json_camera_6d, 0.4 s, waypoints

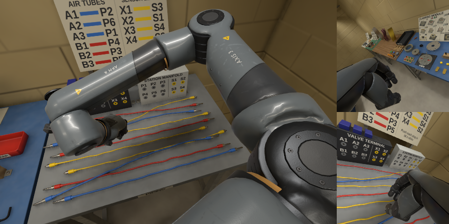R -185 87 538, -13 63 77, 34 -70 63, 17, tips 17 30 123, 25 64 124, 6 63 125, -13 40 66. L -542 231 -70, -1 67 74, 99 11 -9, 22, tips 16 -28 124, 25 -66 124, 6 -66 124, -13 -40 66. Base. Head -35 48. Camera 612, 0 -67 -74
{"right": {"position": [-0.185, 0.087, 0.538], "rotation": [-0.932, -0.344, 0.117, 0.337, -0.700, 0.629], "gripper": 0.017, "thumb": [0.017, 0.030, 0.123], "index": [0.025, 0.064, 0.124], "middle": [0.006, 0.063, 0.125], "ring": [-0.013, 0.040, 0.066]}, "left": {"position": [-0.542, 0.231, -0.070], "rotation": [0.143, -0.732, 0.667, 0.990, 0.114, -0.087], "gripper": 0.022, "thumb": [0.016, -0.028, 0.124], "index": [0.025, -0.066, 0.124], "middle": [0.006, -0.066, 0.124], "ring": [-0.013, -0.040, 0.066]}, "base": [0.000, 0.000, 0.000], "head": [-0.610, 0.839]}

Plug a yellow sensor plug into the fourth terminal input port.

{"right": {"position": [-0.187, 0.087, 0.538], "rotation": [-0.932, -0.343, 0.118, 0.337, -0.701, 0.629], "gripper": 0.017, "thumb": [0.017, 0.030, 0.123], "index": [0.025, 0.063, 0.124], "middle": [0.006, 0.063, 0.124], "ring": [-0.013, 0.040, 0.065]}, "left": {"position": [-0.543, 0.232, -0.070], "rotation": [0.143, -0.733, 0.666, 0.990, 0.114, -0.087], "gripper": 0.022, "thumb": [0.016, -0.028, 0.124], "index": [0.025, -0.066, 0.124], "middle": [0.006, -0.066, 0.125], "ring": [-0.013, -0.040, 0.066]}, "base": [0.040, 0.004, 0.213], "head": [-0.610, 0.839]}
